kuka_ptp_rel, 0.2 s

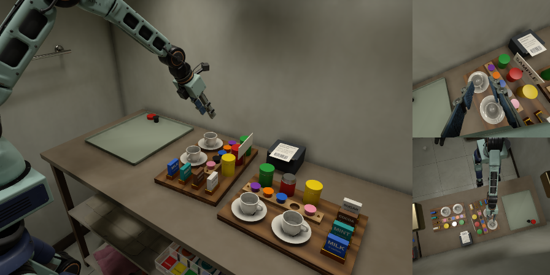R joints 19 37 5 94 1 17 -7, 689 -167 992, 53 -9 -84, -17 -99 0, 42. Torso joints 386. Base. Camera -111 -747 1424, 71 51 -49, 58 -81 -1

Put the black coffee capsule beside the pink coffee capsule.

PTP_REL {A1 -6.39, A2 0.37, A3 -2.49, A4 -0.76, A5 -0.74, A6 0.54, A7 3.84}
